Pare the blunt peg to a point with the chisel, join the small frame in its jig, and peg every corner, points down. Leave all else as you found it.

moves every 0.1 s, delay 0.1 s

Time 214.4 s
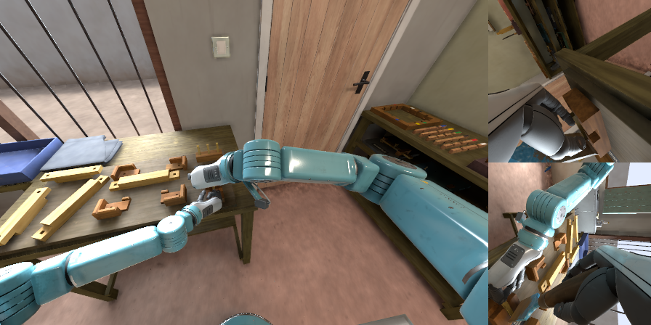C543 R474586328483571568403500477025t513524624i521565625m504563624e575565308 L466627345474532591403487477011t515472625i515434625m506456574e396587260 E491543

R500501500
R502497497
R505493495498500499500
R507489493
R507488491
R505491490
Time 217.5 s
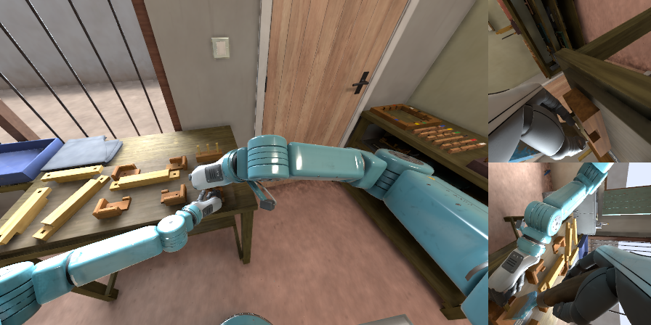C543 R476582325484573567403500477024t514523624i521563624m504561623e576562309 L465627346474532591404487477012t515472625i515434626m506456574e396587261 E491543

R500504505
R503501501
R504500497
R504501495
R501504498
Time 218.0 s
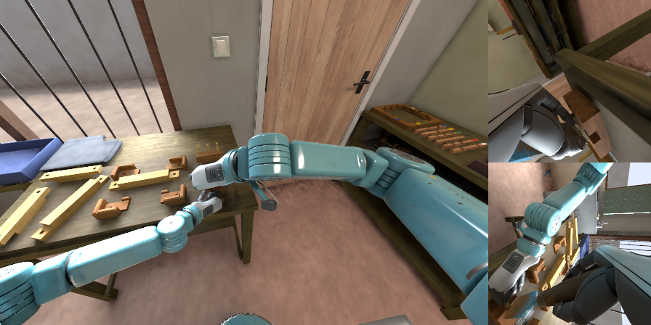C543 R478582323485573567403500477024t514524624i521564625m504562624e577562308 L466627345475532591403488477011t515472625i515435625m506456574e396587260 E491543

R499507503
R498510507
R498513510
R498514513
R498513516 Li502500500
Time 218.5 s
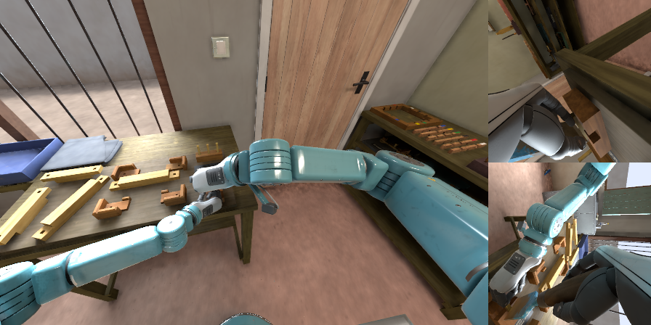C543 R477583323484572567403500477024t513524624i521564625m504561623e577563308 L466627346474532591404487477011t515472625i515434625m506456574e396587261 E491543

R497513518
R497514520
hold
Li502501500
hold
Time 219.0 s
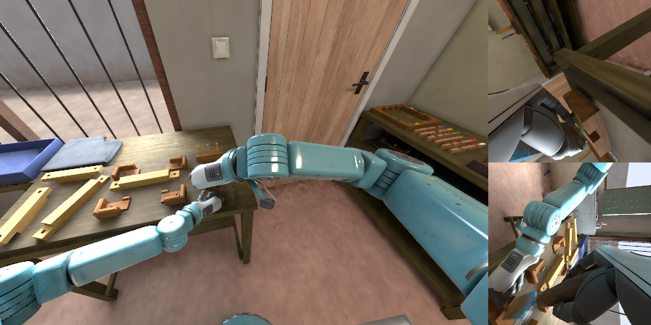C543 R476582325484573567403500477024t514523624i521563624m504561623e576562309 L465627346474532591404487477011t515472625i515434626m506456574e396587261 E491543

hold
R500520514501500500500 Li502501500
R500522512503500500500
R501523511503501500500
R501523512503501500500 Li502502500
R500522514
